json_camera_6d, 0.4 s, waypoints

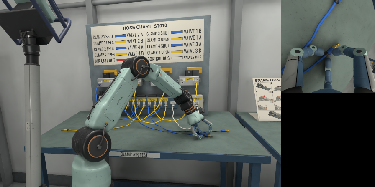R 356 235 1086, 50 86 -1, 7 -5 -100, 24, tips 0 -20 132, 17 10 132, -17 10 132. Base. Camera 463, -4 -98 -19
{"arm": {"position": [0.356, 0.235, 1.086], "rotation": [0.861, -0.501, 0.082, 0.065, -0.051, -0.997], "gripper": 0.024, "thumb": [0.000, -0.020, 0.132], "index": [0.017, 0.010, 0.132], "middle": [-0.017, 0.010, 0.132]}, "base": [0.000, 0.000, 0.000]}

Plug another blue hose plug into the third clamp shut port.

{"arm": {"position": [0.355, 0.243, 1.087], "rotation": [0.863, -0.498, 0.085, 0.066, -0.054, -0.996], "gripper": 0.002, "thumb": [0.000, -0.012, 0.132], "index": [0.013, 0.008, 0.132], "middle": [-0.010, 0.007, 0.132]}, "base": [0.000, 0.000, 0.000]}
